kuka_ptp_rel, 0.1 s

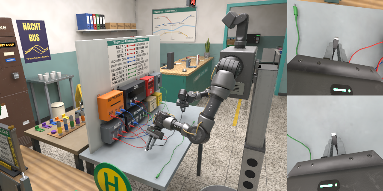R joints 23 22 -51 90 34 -107 90, 490 -288 900, 9 -43 -90, -99 -17 -1, 15. L joints 10 24 -10 97 -52 -100 137, 467 416 914, 19 52 -83, 97 -23 7, 16. Torso joints 934. Base. Camera -68 1347 1622, 49 -81 -32, -86 -51 -3

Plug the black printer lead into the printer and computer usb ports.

R: PTP_REL {A1 0.18, A2 0.26, A3 -0.13, A4 0.65, A5 -0.89, A6 1.26, A7 -1.50}
R: GRIP(0.0)
L: PTP_REL {A1 -0.41, A2 -0.36, A3 0.68, A4 2.12, A5 -0.62, A6 2.29, A7 -1.70}
L: GRIP(0.0)
